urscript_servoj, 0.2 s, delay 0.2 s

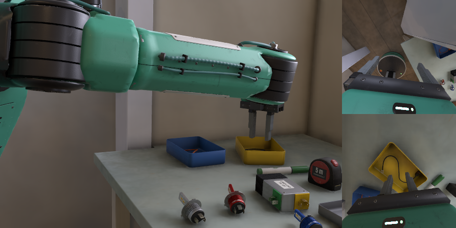R joints 79 47 -75 55 79 -91 27, 731 -501 65, 1 0 -100, -33 -94 0, 36. L joints 106 10 -88 78 -75 97 -111, 605 -38 273, 0 0 -100, 0 -100 0, 110. Torso joints 560. Camera -456 -581 345, 94 27 -19, 28 -96 2
servoj([1.3800, 0.8145, -1.3053, 0.9647, 1.3867, -1.5845, 0.4681]) # right
rq_move(171) # right
servoj([1.8511, 0.1745, -1.5429, 1.3625, -1.3175, 1.6997, -1.9325]) # left
rq_move(0) # left
set_torso([0.560])

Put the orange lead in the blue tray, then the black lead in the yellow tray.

servoj([1.4913, 0.8805, -1.3058, 1.1046, 1.4283, -1.7147, 0.5440]) # right
rq_move(102) # right
servoj([1.8517, 0.1737, -1.5425, 1.3606, -1.3171, 1.7006, -1.9333]) # left
